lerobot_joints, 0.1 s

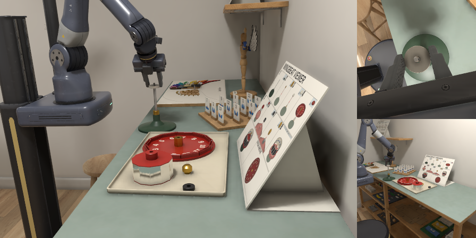R joints 20 25 111 34 59 51, 384 -5 177, 2 50 -86, 100 -5 0, 40. Torso joints 585. Base. Camera 627 -1249 398, -12 95 -28, 99 11 -5
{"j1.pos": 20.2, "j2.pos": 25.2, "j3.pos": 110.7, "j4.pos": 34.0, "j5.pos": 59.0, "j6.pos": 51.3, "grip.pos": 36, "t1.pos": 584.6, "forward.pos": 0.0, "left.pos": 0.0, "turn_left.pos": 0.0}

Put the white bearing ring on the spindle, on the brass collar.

{"j1.pos": 20.2, "j2.pos": 28.5, "j3.pos": 111.6, "j4.pos": 35.5, "j5.pos": 55.3, "j6.pos": 48.5, "grip.pos": 28, "t1.pos": 584.5, "forward.pos": -0.1, "left.pos": -0.1, "turn_left.pos": 0.0}
